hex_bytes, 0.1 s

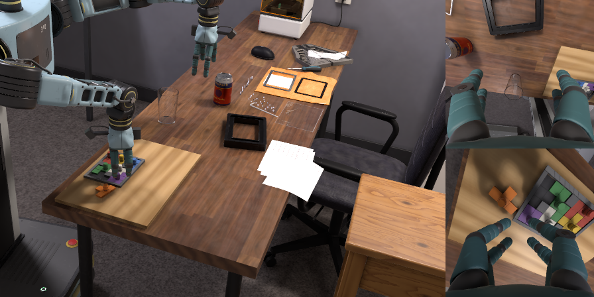R -201 840 1267, 1 100 1, -24 0 97, 26, tips 18 -21 131, 19 21 131, -19 21 131, -19 -21 131. L 5 668 1642, 0 100 0, -17 0 -99, 112, tips 19 66 131, 19 -66 131, -19 -66 131, -19 66 131. Base. Camera 1659, 5 51 86, 100 -9 0

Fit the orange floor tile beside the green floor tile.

8207BD8198197FA838C42800800800800800800800800800800800800800800800800800800000800800800800800800800800800800800800800800800
